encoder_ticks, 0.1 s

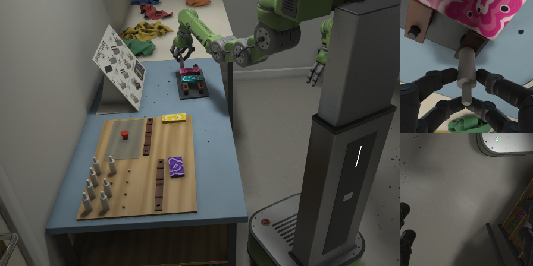R joints 24 -38 61 96 105 165 -9, 338 -311 22, 0 0 -100, 0 100 0, 126, tips 18 -74 147, 18 74 147, -18 74 147, -18 -74 147. L joints 3 52 9 45 150 96 64, 790 237 102, 43 4 -90, -10 99 0, 18, tips 18 17 147, 18 -17 146, -18 -7 143, -18 6 143. Torso joints 669. Base. Camera -830 936 887, 73 -35 -58, -47 -88 -5
2321,1614,2738,3138,3241,3925,1944,126,18,-74,147,18,74,147,-18,74,147,-18,-74,147,2079,2644,2148,2555,3749,3142,2776,18,18,17,147,18,-17,146,-18,-7,143,-18,6,143,669,0,0,2048

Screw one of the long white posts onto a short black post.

2321,1614,2738,3138,3241,3925,1944,126,18,-74,147,18,74,147,-18,74,147,-18,-74,147,2079,2644,2155,2558,3744,3156,2770,20,18,19,147,18,-17,146,-18,-9,143,-18,8,143,669,0,0,2048
